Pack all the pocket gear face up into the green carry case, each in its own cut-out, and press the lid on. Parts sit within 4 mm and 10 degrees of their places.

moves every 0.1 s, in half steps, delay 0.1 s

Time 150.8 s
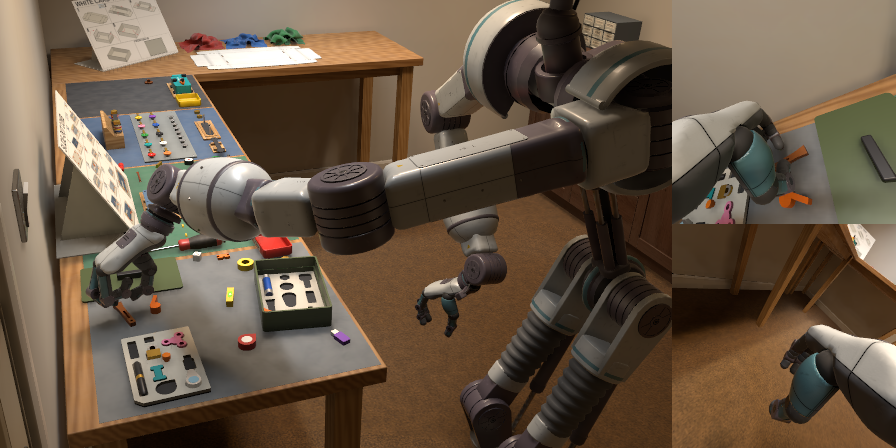C527 R576789671500600500430500572060t521518653i530598655m506598654e576651726 L398699558501600500581499559009t524463633i526421635m509446593e505617499

L499524498e500510507
L499510498
L500508500
hold
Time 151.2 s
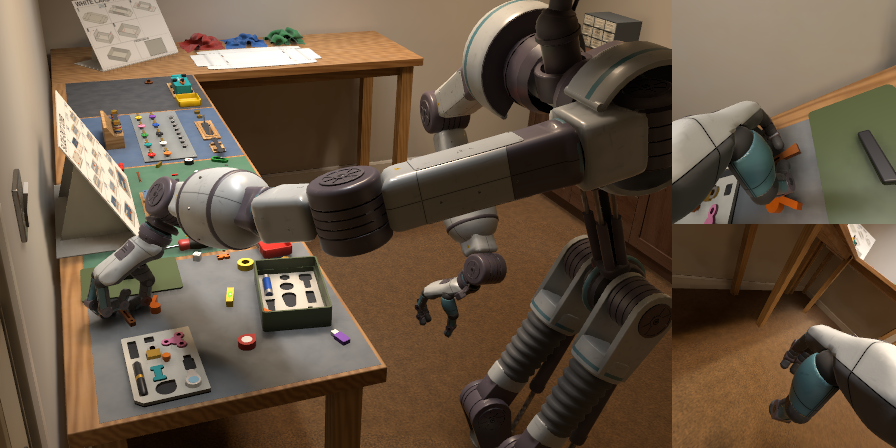C527 R576789671500600500430500572060t521518653i530598655m506598654e576652726 L397705558501600500581500559009t524463633i526421635m509446593e505619502

hold
Li500500501
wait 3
L500500500
L499500498
hold
Li499499501
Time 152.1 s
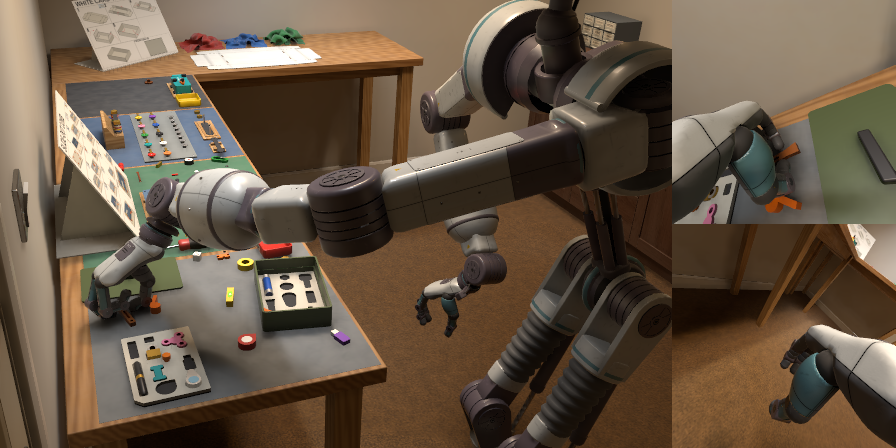C527 R576789671500600500430500572060t521518653i530598655m506598654e576652726 L397705558500600500581500559009t524463633i526421635m509446593e505619502

Lt500499500i500501500
L499502498t500495500i501505500
hold
Li500505500
Lt500497500i500504500
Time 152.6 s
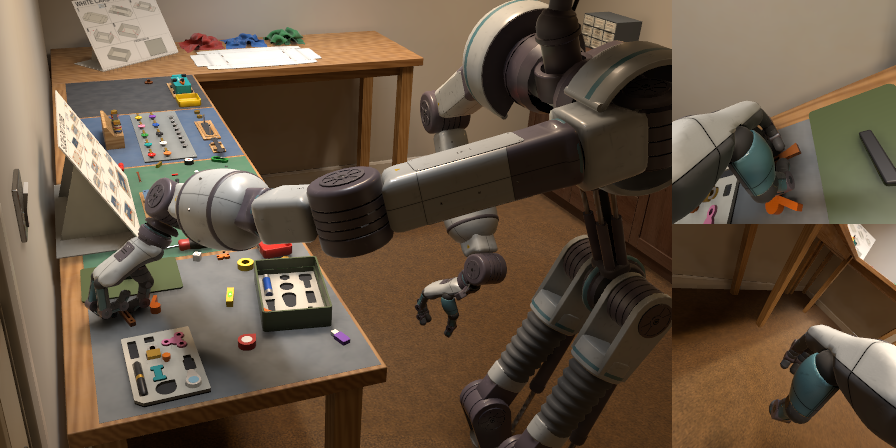C527 R576789671500600500430500572060t521518653i530598655m506598654e576652726 L397705557500600500581500559003t524459633i527426635m509446593e505619502

Li500504500
Lt500502500i500500501
Lt500500499i500501499m500500499
Lt500497498i500503498m500501496
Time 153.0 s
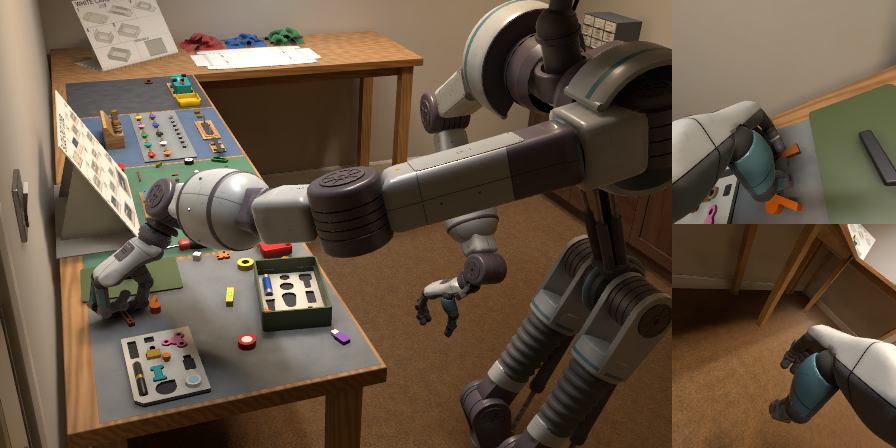C527 R576789671500600500430500572060t521518653i530598655m506598654e576652726 L397705557500600500581500559001t524459633i527428635m509446593e505619502

hold
Lt500496499i500503499m500500496
Lm500500496
Lt501497499m500500496
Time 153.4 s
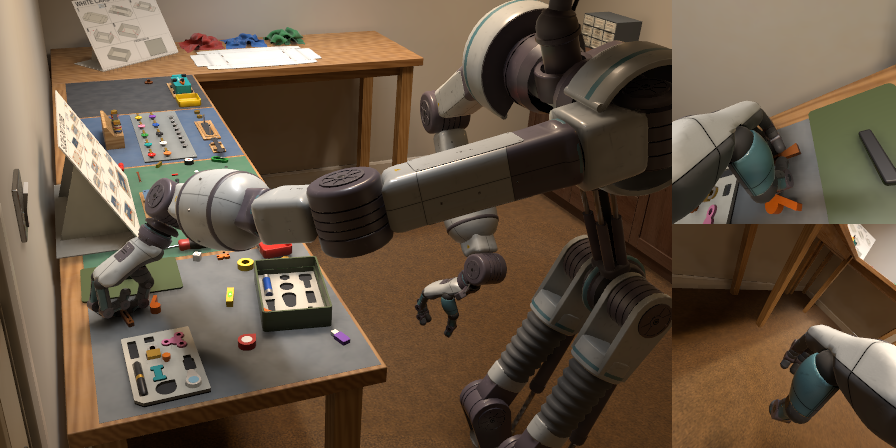C527 R576789671500600500430500572060t521518653i530598655m506598654e576652726 L397706558500600500581500559000t524457632i527429634m509446588e505619502

Lt501497499i501504499m500500496
Lm500500496
hold
Lm500500497
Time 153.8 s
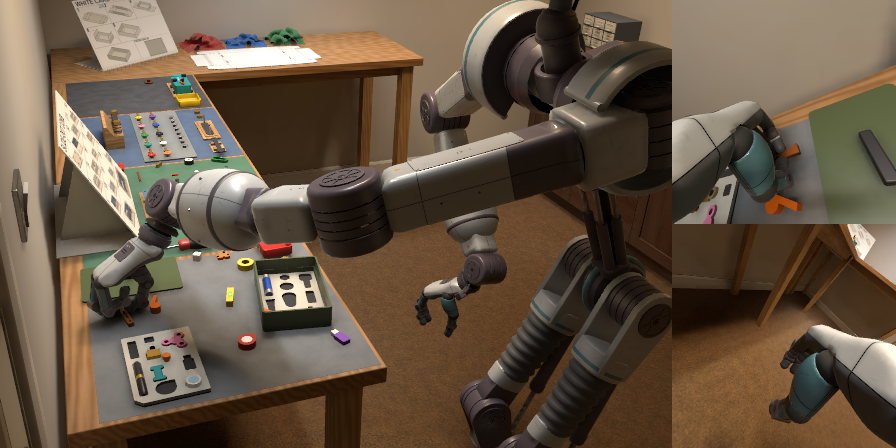C527 R576789671500600500430500572060t521518653i530598655m506598654e576652726 L397705557500600500581500559000t524457633i528430635m509446583e505619502

L500498500
L500478500m500499498
L503456500
L517432503500502500500t500496499m500498498
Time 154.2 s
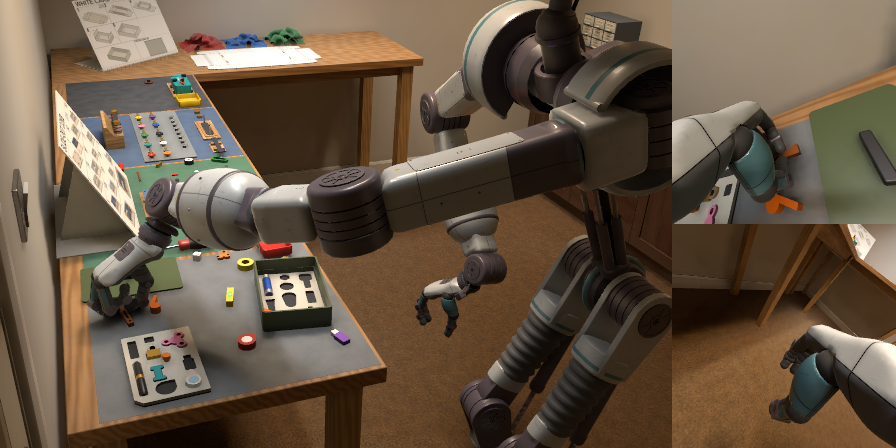C527 R576789671500600500430500572060t521518653i530598655m506598654e576652726 L397703558500600500581500559000t524457633i528430635m509445580e504617500

L542430504500506500500e503456446
L577450503500512500500e512462422
L608480505500518497500e523480409
L624504506500520497500e528496410
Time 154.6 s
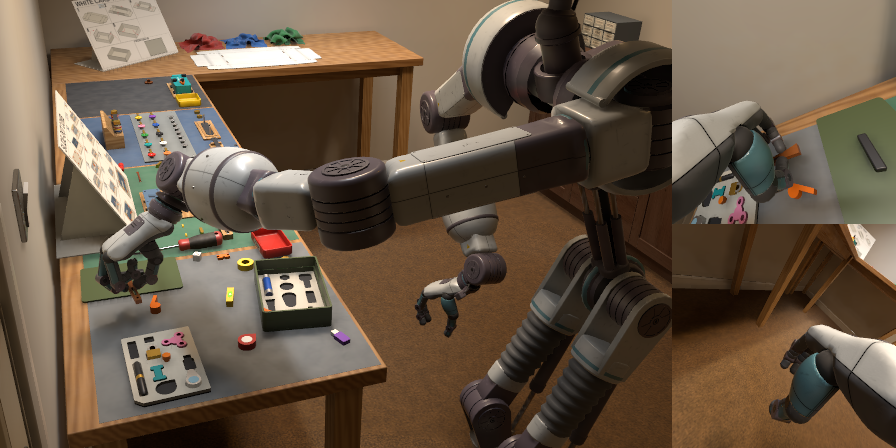C527 R576789671500600500430500572060t521518653i530598655m506598654e576651726 L408690559499600500584501554000t524457633i528430635m509444578e507611485

L626504507500520497500e530496419
L628504508500520497500e530496429
L628506508500518497500e530498436
L628508508499518496500e528500443
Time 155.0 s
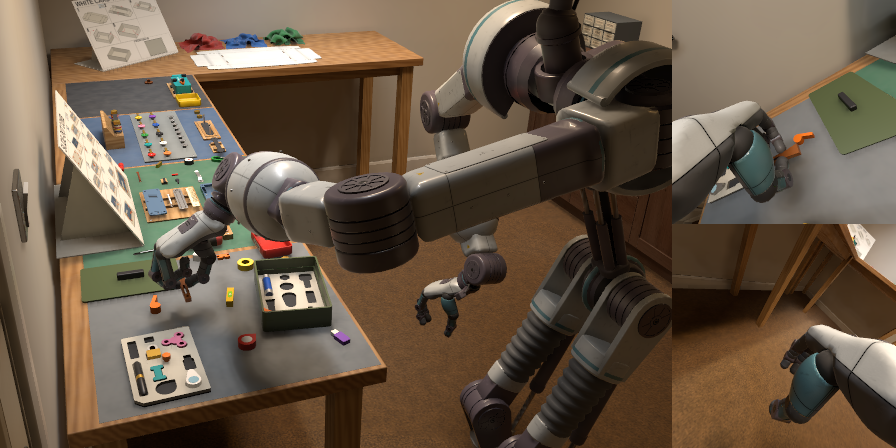C527 R576789671500600500430500572060t521518653i530598655m506598654e576651726 L431690560498600500590502543000t524457633i528430635m509444578e512610473

L628504508499520496500e527502448
L628504508499520496500e526502451
L625504508500520497500e524502458
L615506508500518497500e521502465
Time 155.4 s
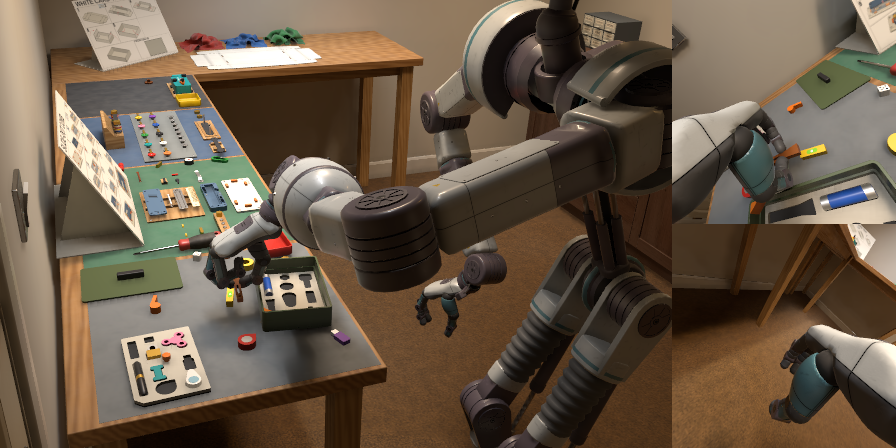C527 R576789671500600500430500572060t521518653i530598655m506598654e576652726 L460691562499600500596501528000t524457633i528430635m509444578e518610460

L602506507499516496500e518504474
L576502506499512496500e513502483
L552504504500508497500e509502489
L528504502500504497500
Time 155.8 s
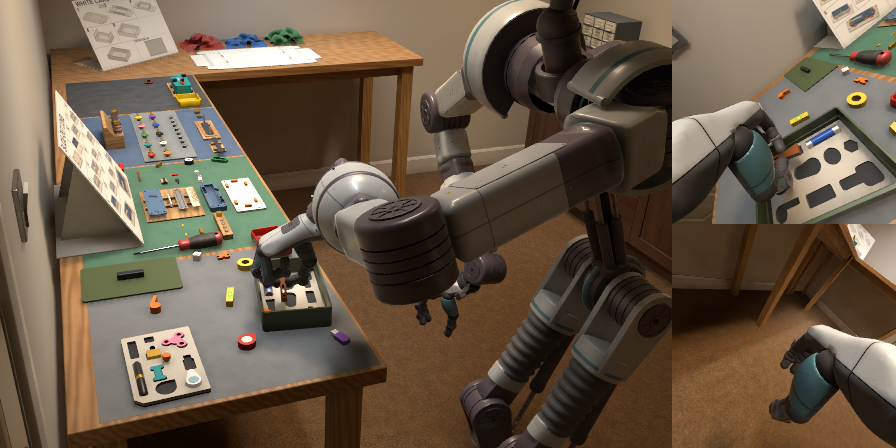C527 R576789671500600500430500572060t521518653i530598655m506598654e576651726 L478691563499600500598501518000t524457633i528430635m509444578e521611456

L513502501
hold
hold
hold
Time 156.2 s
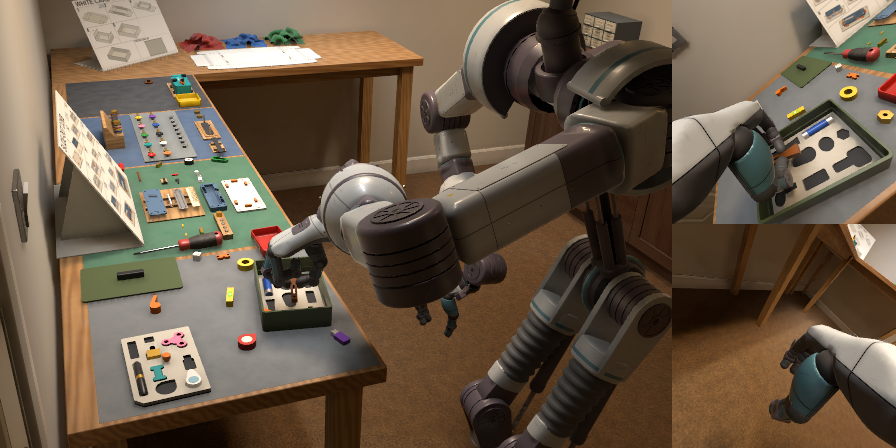C527 R576789671500600500430500572060t521518653i530598655m506598654e576651726 L481691563500600500599500517000t524457633i528430635m509444578e522611456

L500512497500490500500
L501526494500482500500
L502540496500484500500t502496498i500504498
L499546498e500528510
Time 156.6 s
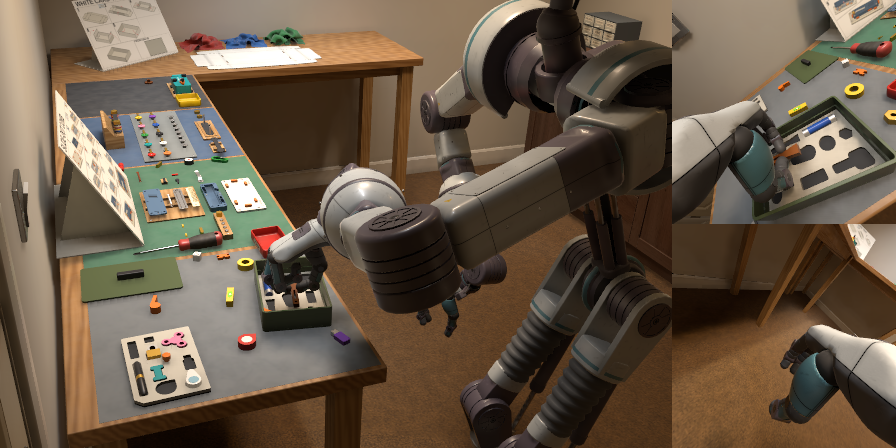C527 R576789671500600500430500572060t521518653i530598655m506598654e576651726 L481696562500600500597500526000t524457633i527430635m509444578e522616457

L500538500e499518506
L500524500e500510503
L500512500
L500506500
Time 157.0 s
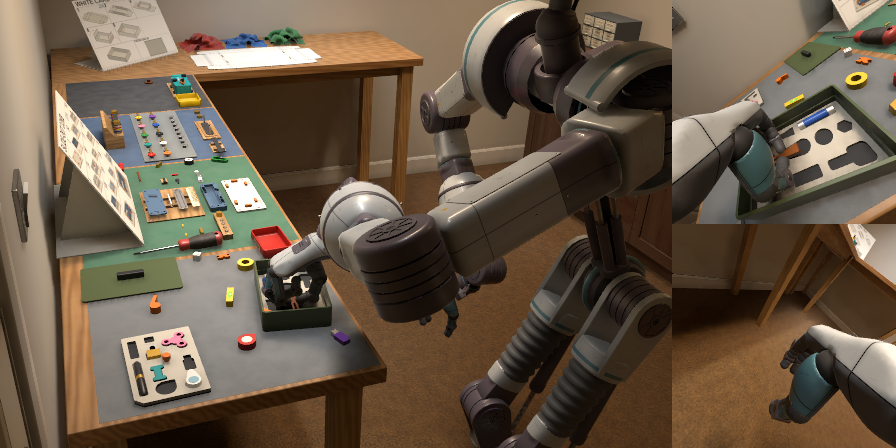C527 R576789671500600500430500572060t521518653i530598655m506598654e576652726 L481702562500600500596500526000t525457633i527430635m509444578e521618458

hold
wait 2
L500500500
Lt500497499i500503499
L500498500t500499500i500501500
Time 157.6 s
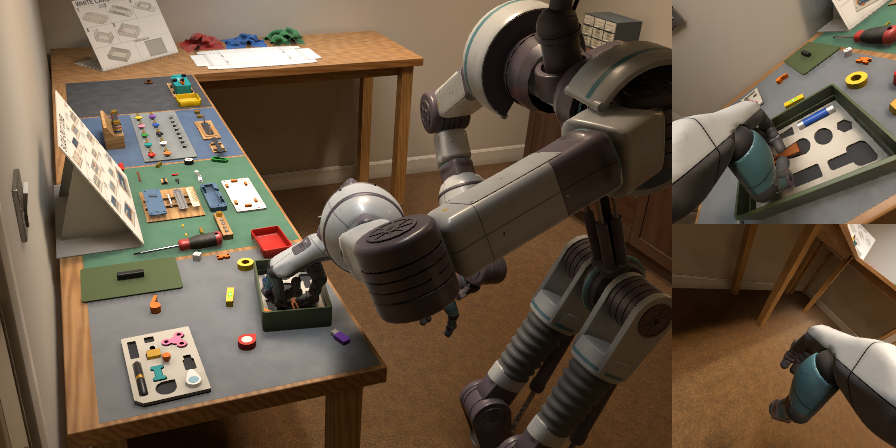C527 R576789671500600500430500572060t521518653i530598655m506598654e576652726 L481702562500600500596500526000t525457633i527430635m509444578e522618458

Lt500501500i500499500
hold
Lt500501499i500499499
Lt500501500i500499500
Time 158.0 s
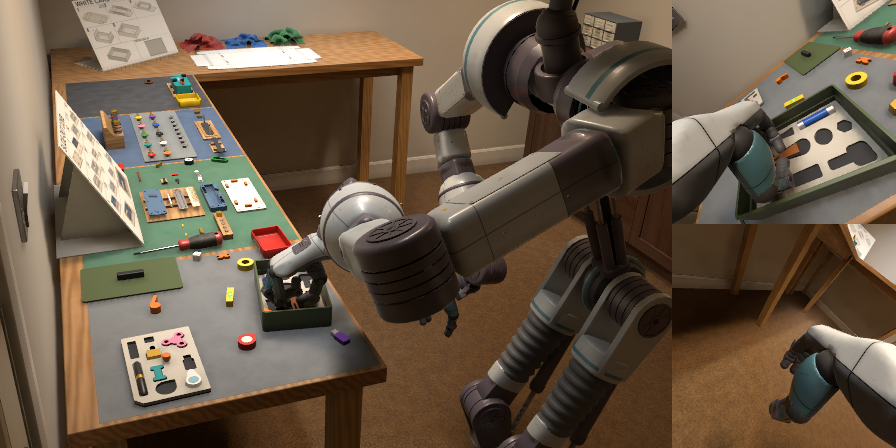C527 R576789671500600500430500572060t521518653i530598655m506598654e576652726 L481702562500600500596500526003t525459633i527428635m509444578e522618458

Lt501502500i500498500
hold
Lt500501500i500498500m500501503
Lt499499500i499498500m500502508
Lm500501508
hold
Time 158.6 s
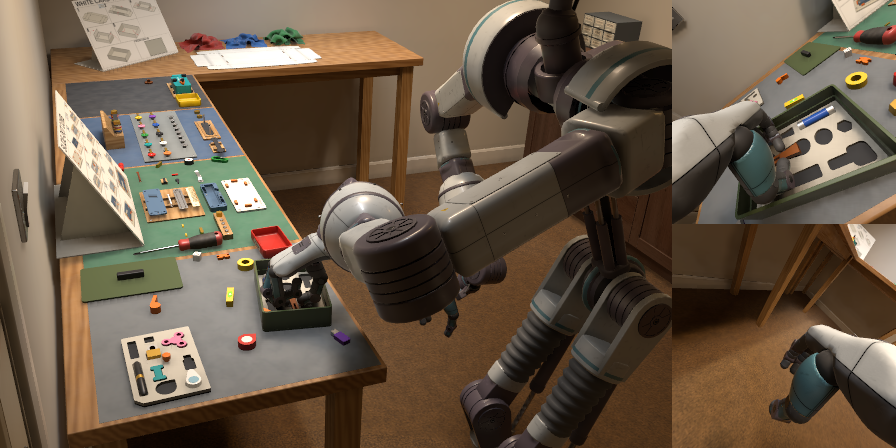C527 R576789671500600500430500572060t521518653i530598655m506598654e576652726 L481701562500600500596500526004t525460633i527425635m509446585e522618458

Li500499500m500500502
hold
hold
L500480500
L500458500
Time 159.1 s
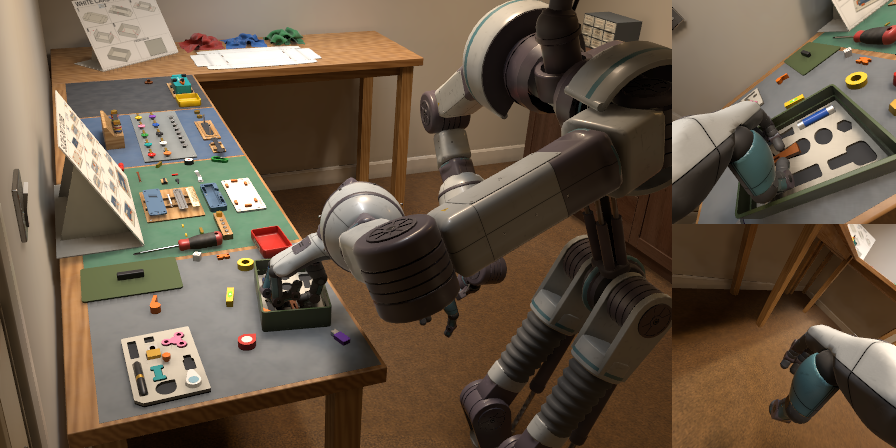C527 R576789671500600500430500572060t521518653i530598655m506598654e576652726 L481700562500600500596500526004t525459633i527424635m509446587e522618458

L500436500m500500502e495462494
L503430500m500500504e492456493
L500438500m500500504e495462494
L500460500m500500503e498478497
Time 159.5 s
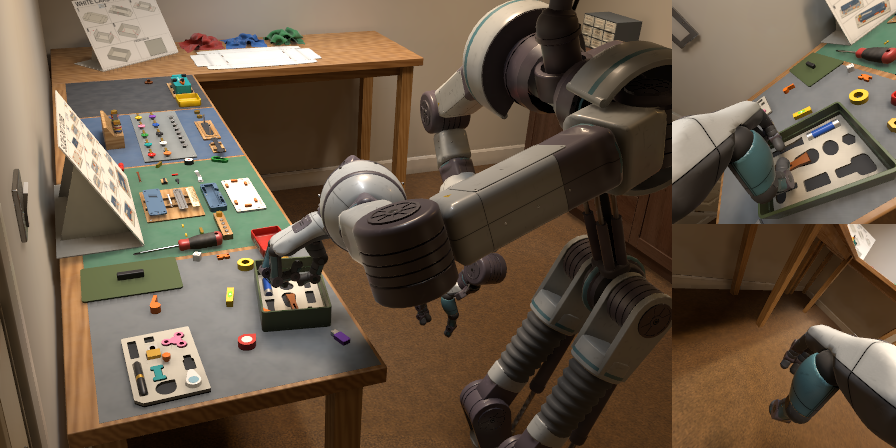C527 R576789671500600500430500572060t521518653i530598655m506598654e576651726 L481688562500600500596500526004t525459633i527424635m509446590e521612457

L497476500m500500502
hold
L500496500
hold
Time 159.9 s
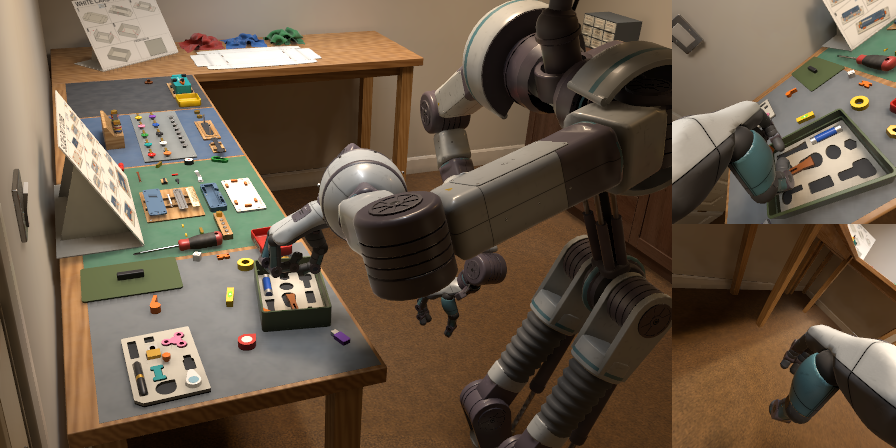C527 R576789671500600500430500572060t521518653i530598655m506598654e576652726 L481684562500600500596500526004t525459633i527424635m509446592e520609456

hold
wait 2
Lt500504505i499495507
Lt500518516i496478517
Lt501538520i495459518
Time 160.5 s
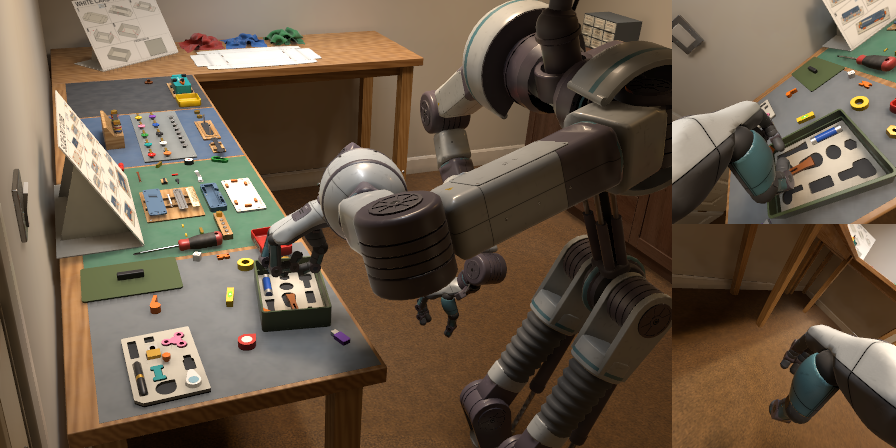C527 R576789671500600500430500572060t521518653i530598655m506598654e576652726 L481684562500600500596500526005t524460634i526423637m509446592e520609456

Lt499542513i497459509
Lt499531504
Lt497519499i500487498
hold
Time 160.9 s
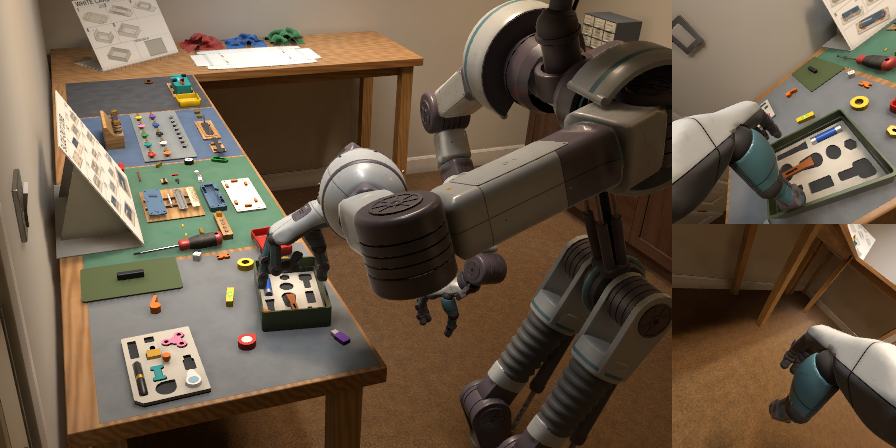C527 R576789671500600500430500572060t521518653i530598655m506598654e576652726 L481684562500600500596500526076t524507653i522375654m509446592e520609456

Lt498505499
hold
hold
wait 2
L501502502500512500500t500494502i500508502
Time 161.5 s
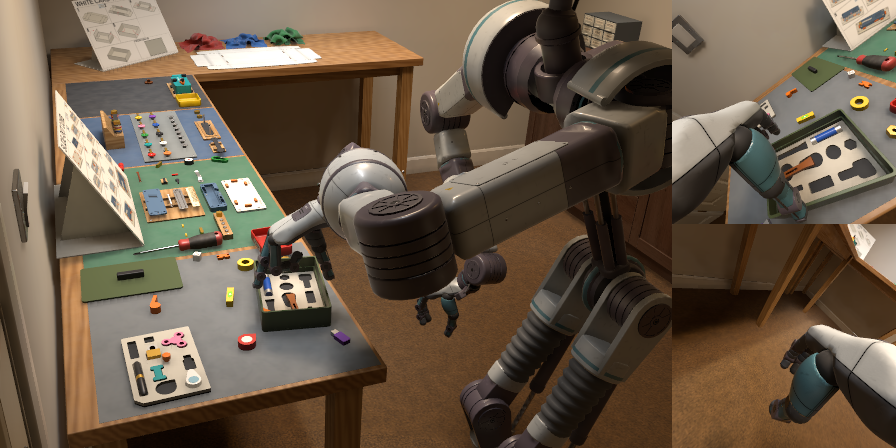C527 R576789671500600500430500572060t521518653i530598655m506598654e576652726 L481684562500600500596500526085t521514652i521371653m509446592e520609456

L501502502500526500500t500490502i500511502
L503500500500534500500t500488501i500513501e518480470
L504500499500538500500t500489500i500511500
L504500499502542499500t500491500i500510500
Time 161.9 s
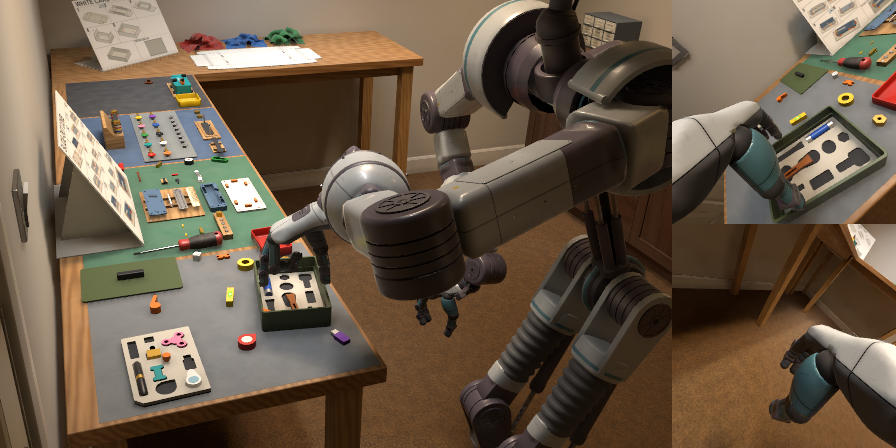C527 R576789671500600500430500572060t521518653i530598655m506598654e576651726 L482684562500600499600500505064t522501654i521386655m509446592e523605452

L506502501502542499500t500491500i500510500e523478463
L504500499502542499500t500490500i500511500
L503502500502542499500t500490500i500511500
L503502500502542499500t500491500i500511500
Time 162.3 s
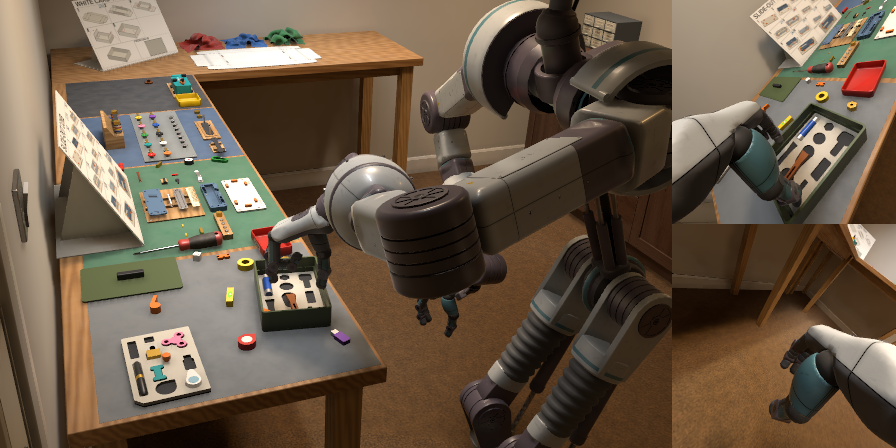C527 R576789671500600500430500572060t521518653i530598655m506598654e576652726 L483684563500600499598500478048t522490654i522398655m509446592e527602447

L503500500502542499500t500491500i501511500e518472477
L503500500502542499500t500491500i501511500
L503500500502542499500t500491500i501505500
L504502499502542499500t500490500i500504500e509466489
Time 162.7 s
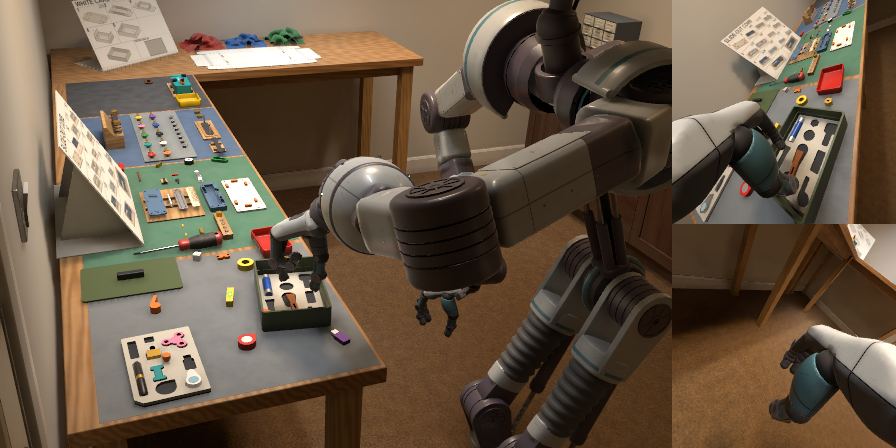C527 R576789671500600500430500572060t521518653i530598655m506598654e576651726 L484685563500600499584500446028t522478654i523412655m509446592e531595441

L503500500502542499500t500500499
L503500500502542499500t500497499i500507499m500500498
L503500500500542497500t500498500i500501500m500500501
L504502502499542498500t500496500e487436517
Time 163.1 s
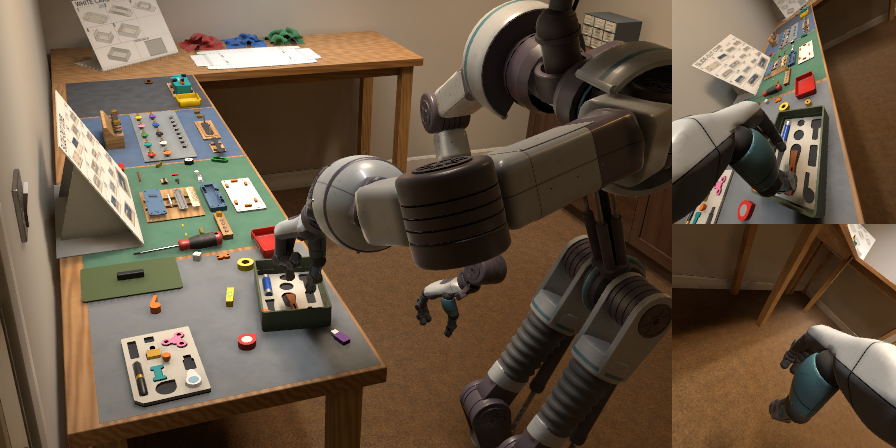C527 R576789671500600500430500572060t521518653i530598655m506598654e576652726 L485685563500600500564500423022t522473653i523417654m509446592e531586441

L503500500499542498500t499500500i500498500
L503500500500542497500t500497500i500503500m500500499
L503500500502540499500t500499500i499500500m499500500
L501500502500538500500t500498500i500501500e484450532
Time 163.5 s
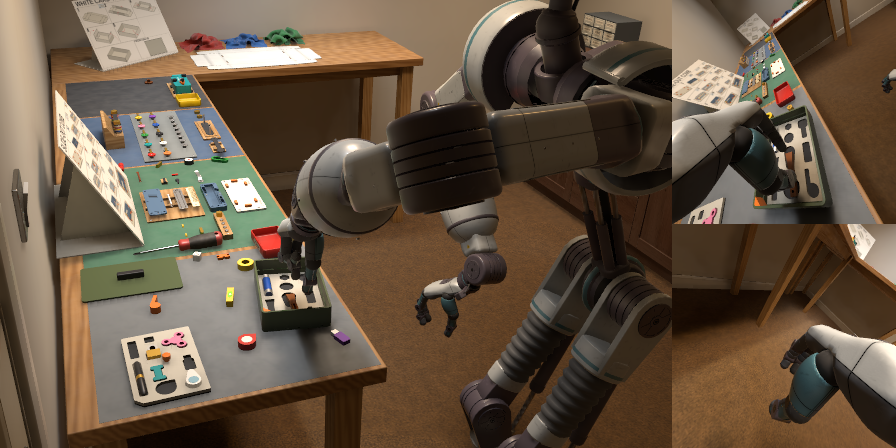C527 R576789671500600500430500572060t521518653i530598655m506598654e576652726 L486685564500600500538500408019t522471653i523416655m509446592e527571447

L501500502499536498500t500499500i500499500m500500501e495510504
L501500502499532498500i500499500
L504504499500526497500
L502500499502516499500
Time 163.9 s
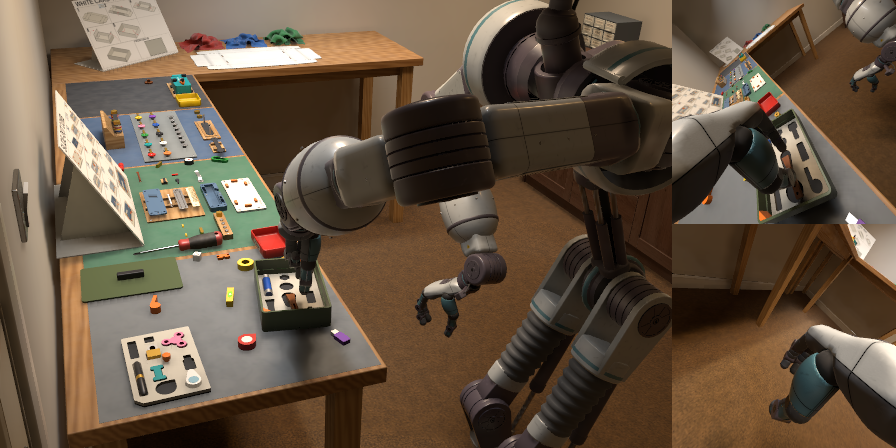C527 R576789671500600500430500572060t521518653i530598655m506598654e576651726 L486685564500600500517500401019t522470653i523415655m509446593e527576447

L503500500500508500500
L501500502
hold
hold
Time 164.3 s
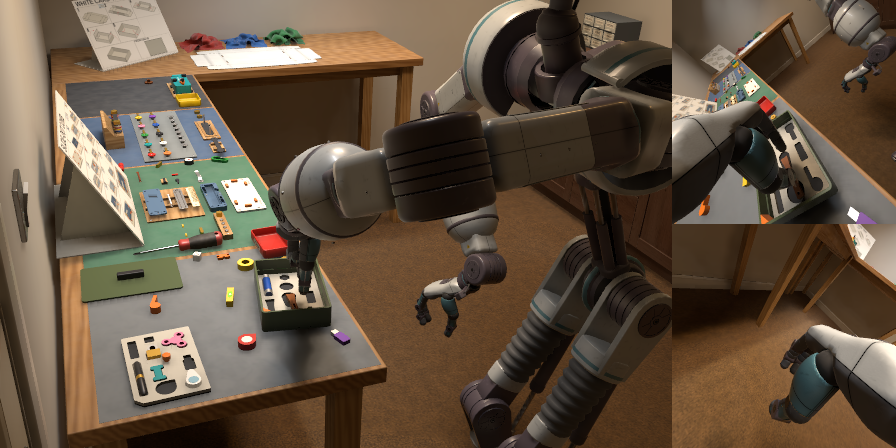C527 R576789671500600500430500572060t521518653i530598655m506598654e576651726 L486685564500600500513500401019t522470653i523415655m509446593e527578446

hold
L502518503500496500500
L505538506500494500500
L505548506e486514515
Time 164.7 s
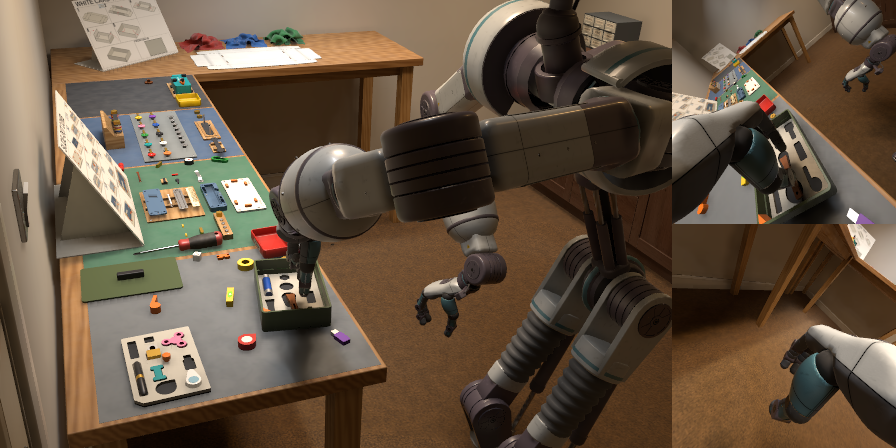C527 R576789671500600500430500572060t521518653i530598655m506598654e576651726 L487689565500600500515500401019t522470653i523415655m509446593e526579448

L501544502500498500500e488514514
L500532500
L502522499
L502510499
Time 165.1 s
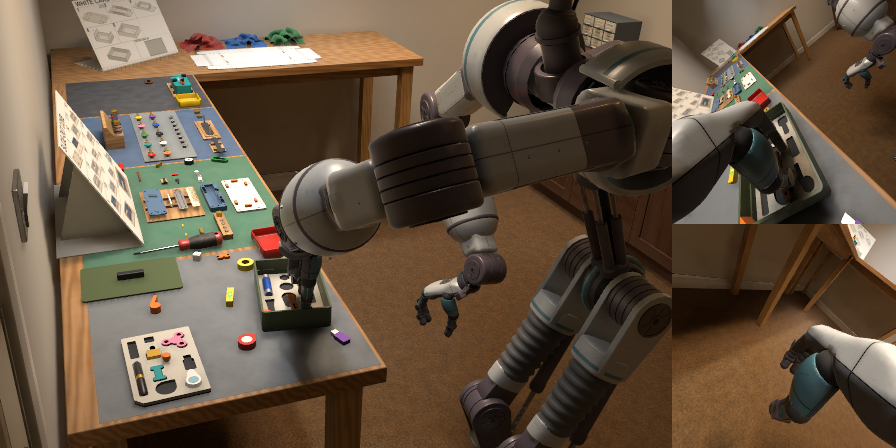C527 R576789671500600500430500572060t521518653i530598655m506598654e576651726 L487696565500600500516500401019t522470653i523415655m509446593e524582450

L502506499
hold
hold
hold
L496500498
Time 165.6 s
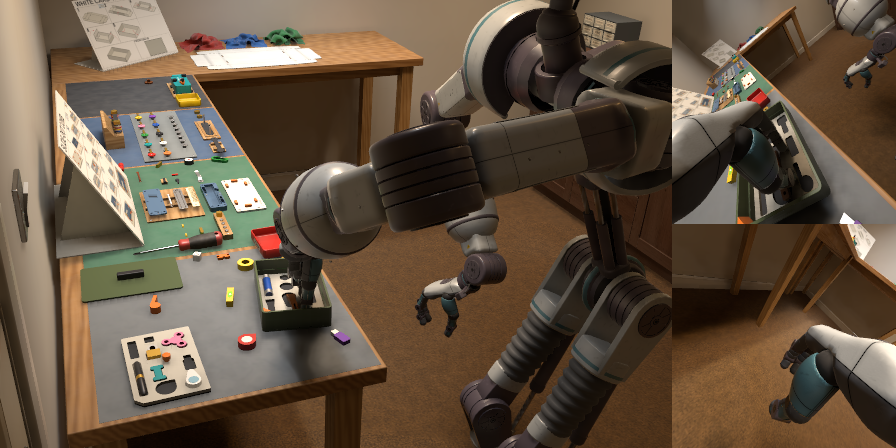C527 R576789671500600500430500572060t521518653i530598655m506598654e576651726 L487696565500600500516500401019t522470653i523415654m509446593e524582449

L493498498
L489498498
L486498498
L483500497
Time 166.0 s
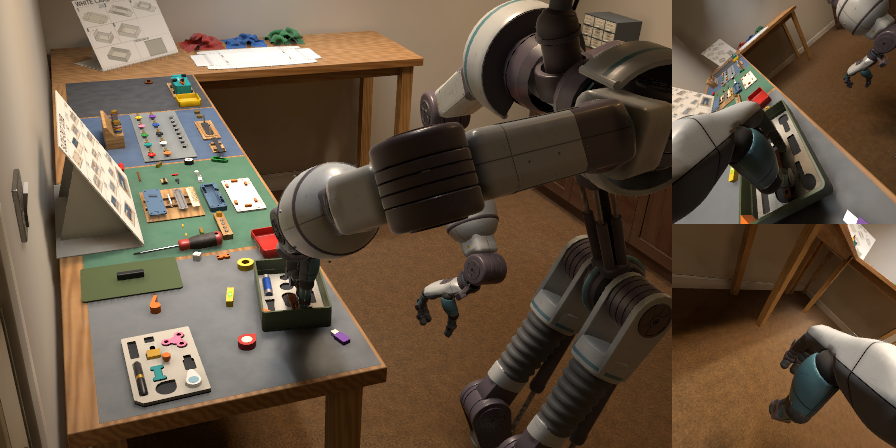C527 R576789671500600500430500572060t521518653i530598655m506598654e576651726 L485696565500600500516500401019t522470653i523415655m509446593e524583449

L482500499
L483500500
L483500500
L483500497
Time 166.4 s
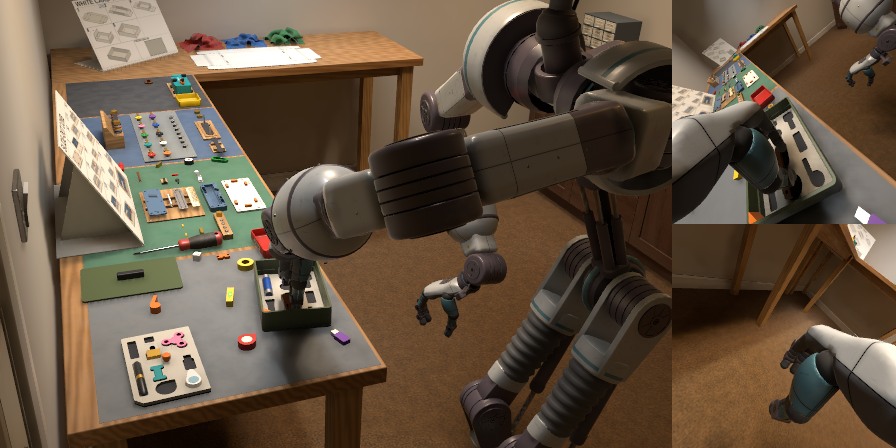C527 R576789671500600500430500572060t521518653i530598655m506598654e576651726 L481696564500600500516500401019t522470653i523415655m509446593e524585449

L483500497e496504505
L482500499e496502505
L483500500
L490500500
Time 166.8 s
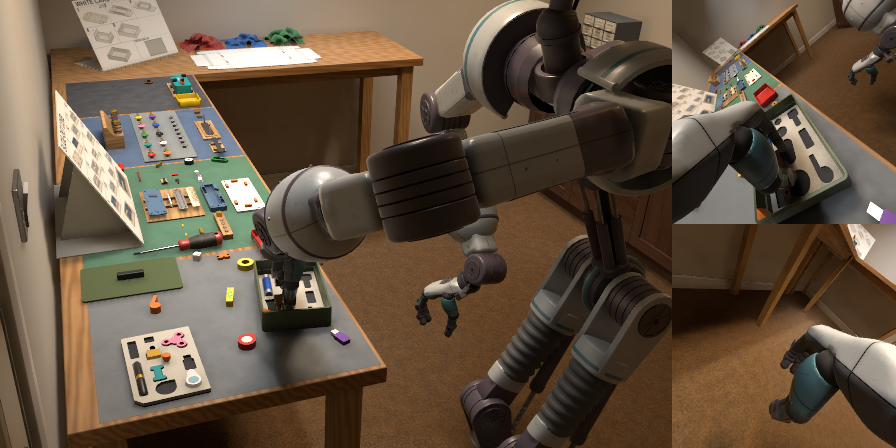C527 R576789671500600500430500572060t521518653i530598655m506598654e576651726 L478696564500600500516500401019t522470653i523415655m509446593e523586450

hold
hold
hold
L496500498
L493500498
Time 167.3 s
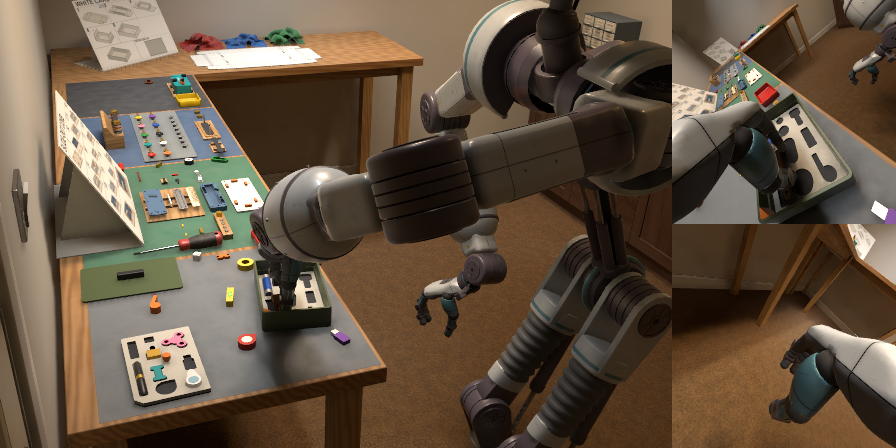C527 R576789671500600500430500572060t521518653i530598655m506598654e576651726 L477696564500600500516500401019t522470653i523415655m509446593e523587450

L490502497
L490502497
L490500497
L492500496
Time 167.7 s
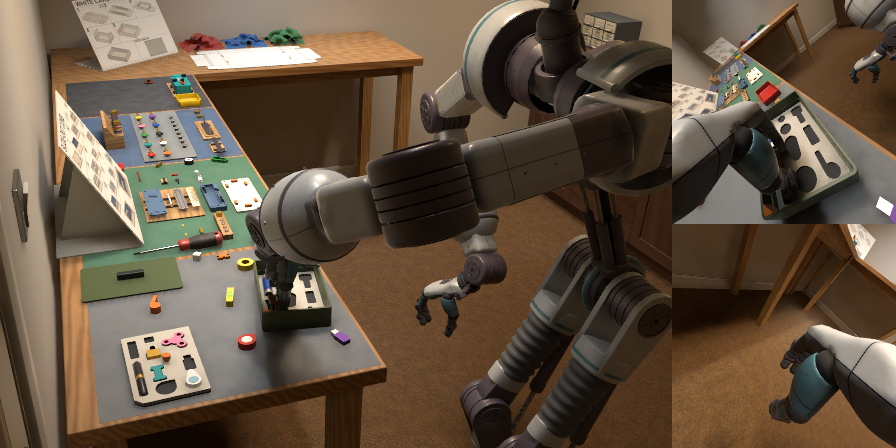C527 R576789671500600500430500572060t521518653i530598655m506598654e576651726 L475696563500600500516500401019t522470653i523415655m509446593e524588450

L492500496
L492500496
L493500498
L497500500
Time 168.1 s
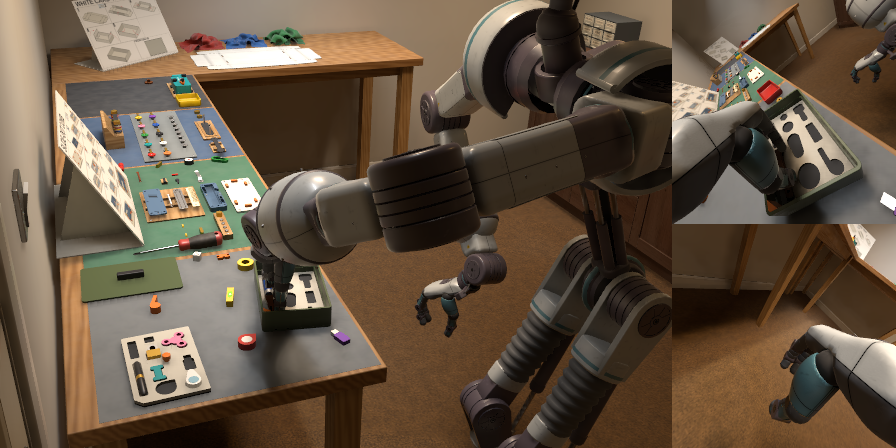C527 R576789671500600500430500572060t521518653i530598655m506598654e576651726 L474696563500600500516500401019t522470653i523415655m509446593e524589449

L501500504500498500500
L505500506500494500500
L504500512
L501500514e489488515
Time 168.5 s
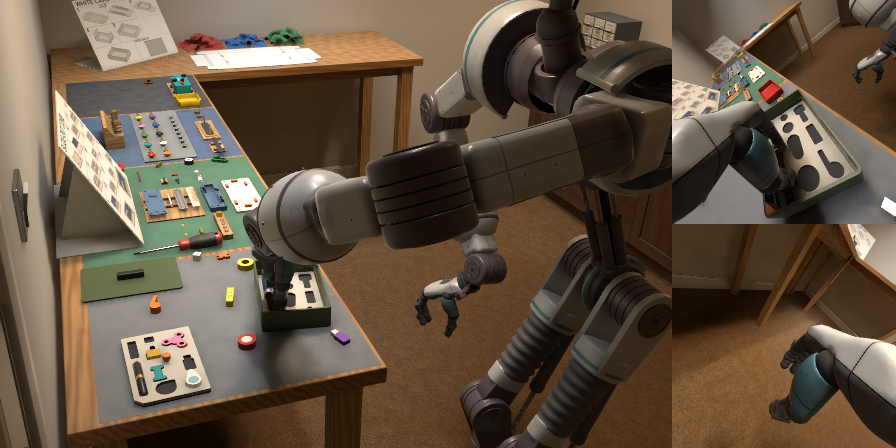C527 R576789671500600500430500572060t521518653i530598655m506598654e576651726 L474696564500600500519500402019t522470653i523415655m509446593e523587450

L499502516
L495500514
L494500509
L494500502
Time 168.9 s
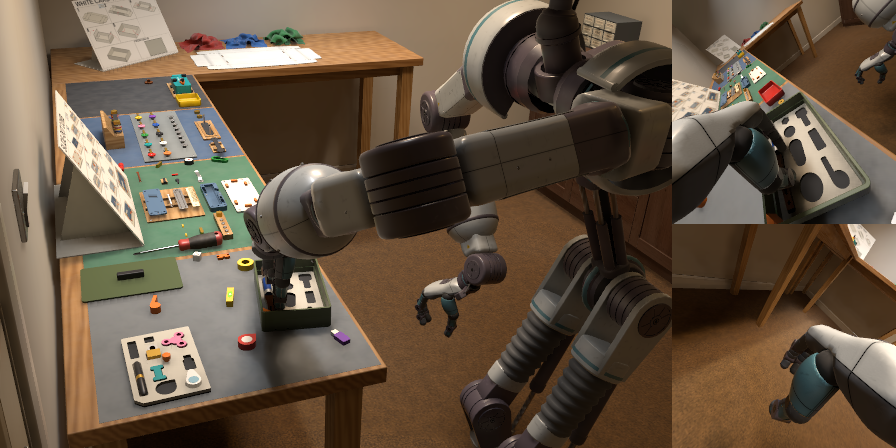C527 R576789671500600500430500572060t521518653i530598655m506598654e576651726 L474696567500600500519500402019t522470653i523415655m509446593e521587453

L496500495
L500500493
L500500490
L500500490
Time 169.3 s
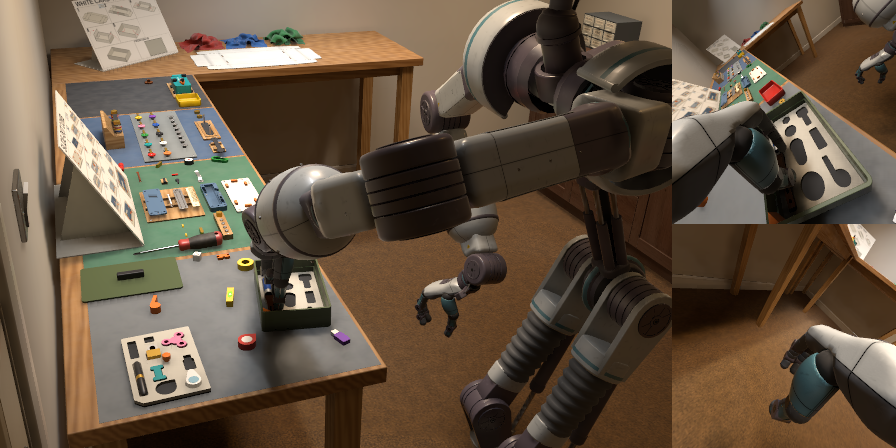C527 R576789671500600500430500572060t521518653i530598655m506598654e576651726 L473696565500600500519500402019t522470653i523415655m509446593e522587452

L501500492
L502500493
hold
L502498499
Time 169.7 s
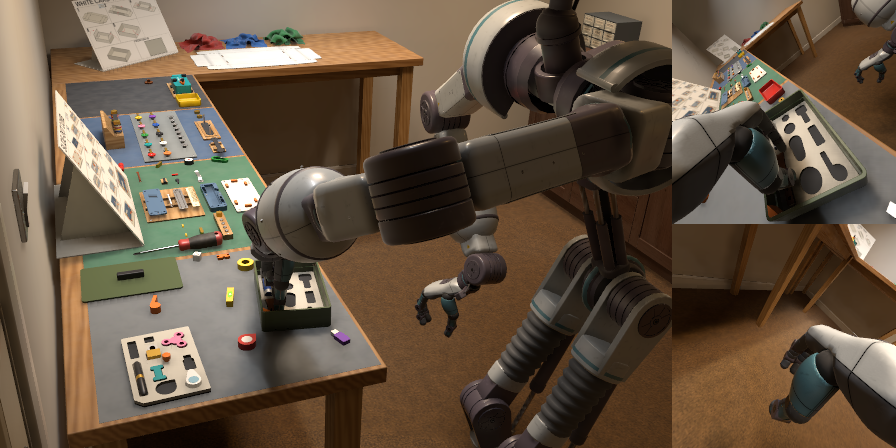C527 R576789671500600500430500572060t521518653i530598655m506598654e576651726 L474696564500600500519500402019t522470653i523415655m509446593e523587451

L503486500
L506470501
L508456501e507466492
L510452503e506462495
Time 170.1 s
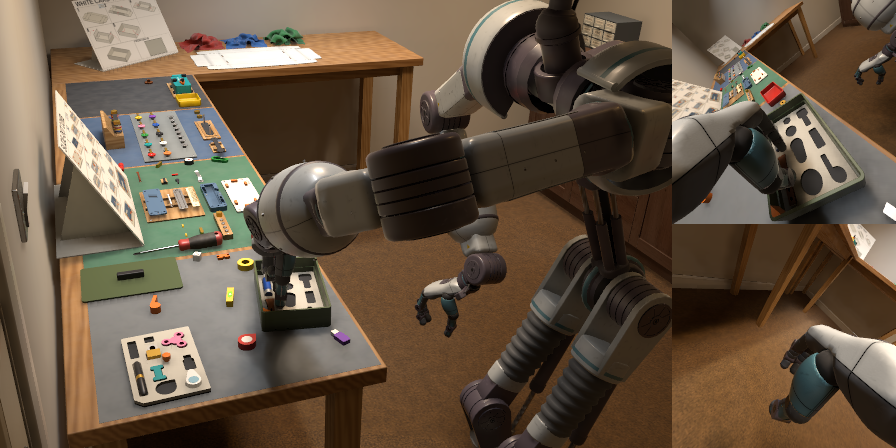C527 R576789671500600500430500572060t521518653i530598655m506598654e576652726 L475691564500600500519500402019t522470653i523415655m509446593e524584450

L507460502
L504474502
L502490499
hold
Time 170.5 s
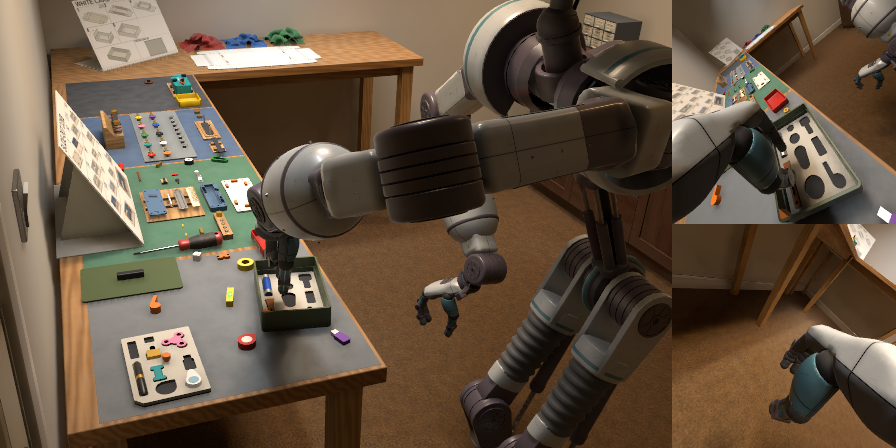C527 R576789671500600500430500572060t521518653i530598655m506598654e576651726 L476685564500600500519500402019t522470653i523415655m509446593e525580449

L500498500
hold
hold
hold
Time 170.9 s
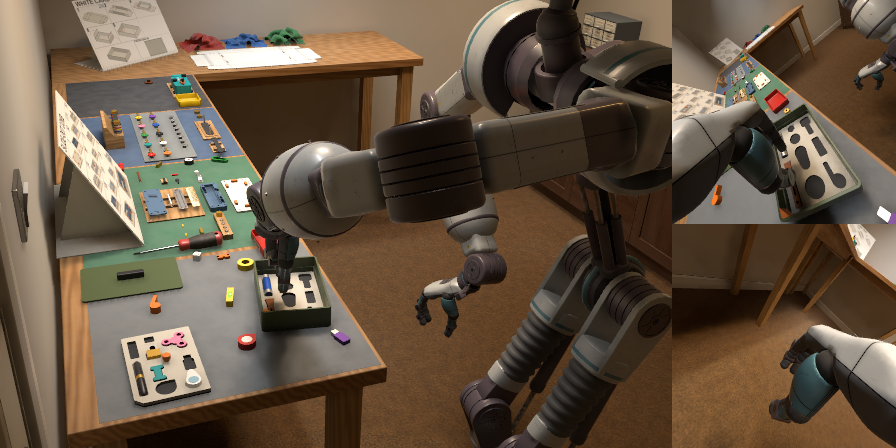C527 R576789671500600500430500572060t521518653i530598655m506598654e576651726 L476684564500600500519500402019t522470653i523415655m509446593e525580449

L480500507500502500500t500502500i500498500
L456500515497506500500t500505500i499494500
L431500524494510499500t500509500i499491500e466528542
L414498531494512499500t500510500i499489500e460530557
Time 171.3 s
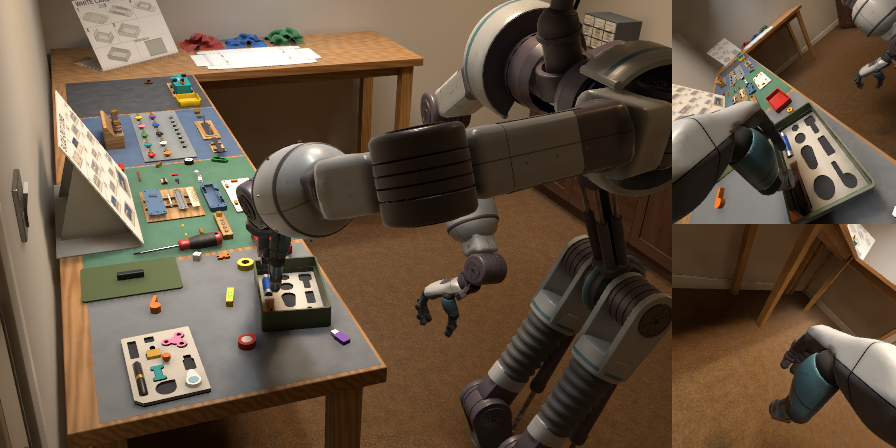C527 R576789671500600500430500572060t521518653i530598655m506598654e576651726 L470684566500600499516499401024t522473653i522411655m509446593e523582451

L412504532494512499500t500508500e457536563
L420508529496510501500e463534562
L443518520497508500500e473532547
L464516512498504501500
